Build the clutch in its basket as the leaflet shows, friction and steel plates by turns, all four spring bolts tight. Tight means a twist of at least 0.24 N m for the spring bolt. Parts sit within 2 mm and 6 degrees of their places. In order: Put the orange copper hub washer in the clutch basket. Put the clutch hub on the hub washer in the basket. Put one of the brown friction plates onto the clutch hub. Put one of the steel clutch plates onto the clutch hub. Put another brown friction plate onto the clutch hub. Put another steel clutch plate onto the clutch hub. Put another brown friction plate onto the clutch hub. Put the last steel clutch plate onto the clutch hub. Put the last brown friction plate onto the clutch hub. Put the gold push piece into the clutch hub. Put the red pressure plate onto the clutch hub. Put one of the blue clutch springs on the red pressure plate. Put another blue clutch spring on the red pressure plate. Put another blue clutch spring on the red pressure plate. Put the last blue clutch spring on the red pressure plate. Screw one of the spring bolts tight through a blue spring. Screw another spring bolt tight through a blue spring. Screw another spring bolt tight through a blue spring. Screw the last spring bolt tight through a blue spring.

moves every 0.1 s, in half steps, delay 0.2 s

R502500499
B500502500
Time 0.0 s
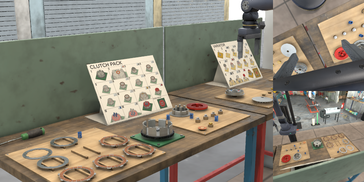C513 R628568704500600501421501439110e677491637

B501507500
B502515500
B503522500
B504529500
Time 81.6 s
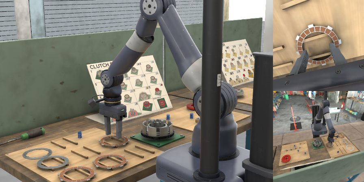C513 R474632612499600500430499572053e516507581

hold
hold
hold
hold
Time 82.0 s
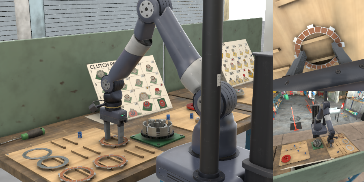C513 R474636612500600500430500571065e514508583

R503480501
R505460502
R517440506
R532430511
R553434520
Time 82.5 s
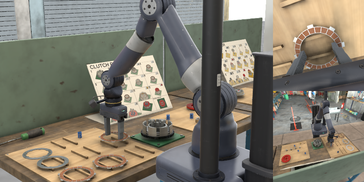C513 R475630612499600500429499571065e517506581

R571446529
R582466535
R589482537
R592494538
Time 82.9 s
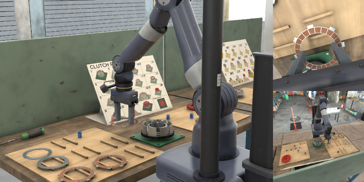C513 R487617617499600500430499571065e529498577

R589500537
R589506537
R582510535
R561516526
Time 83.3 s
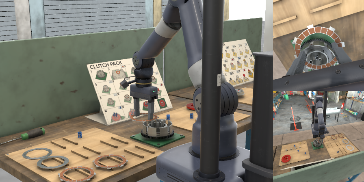C513 R506616625499600500430499571065e539496578

R538520515
R517514506
hold
hold
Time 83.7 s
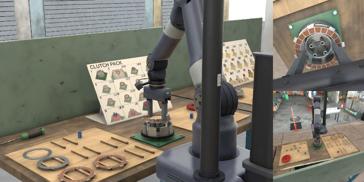C513 R518620630499600500430499571065e543496581

R500510500
R500522500
R500526500
R502522499
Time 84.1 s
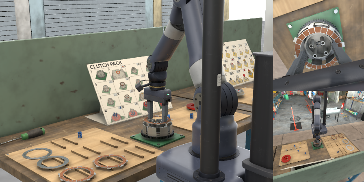C513 R518622630500600500430500571065e543496583

hold
R502502499
hold
R500500500500500500490
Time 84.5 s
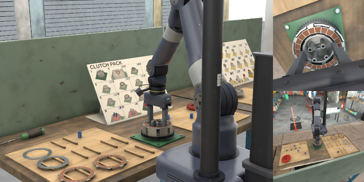C513 R518625630500600500430500571065e541498586

hold
R502500499500500500492
hold
hold
hold
